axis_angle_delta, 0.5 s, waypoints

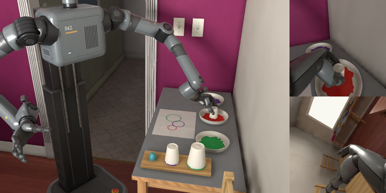R 419 -409 251, 98 17 5, 18 -95 -25, 96, tips 17 -13 122, 29 106 123, 6 107 125, -18 107 121. L 534 547 51, 57 21 -80, 34 -94 0, 36, tips 16 -18 123, 26 -69 125, 6 -73 125, -13 -40 67. Base. Camera 1260 -703 813, -64 63 -44, 70 71 0

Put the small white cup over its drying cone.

right position: 0.0 -0.1 0.0
left position: 0.0 -0.7 3.0; rotation: -0.57 -0.34 -0.75 0.6; gripper: 1.9; thumb: 0.1 -0.7 0.0; index: 0.0 0.0 0.0; middle: 0.0 0.4 -0.1; ring: 0.0 0.0 -0.5
base: 0.0 0.0 0.0
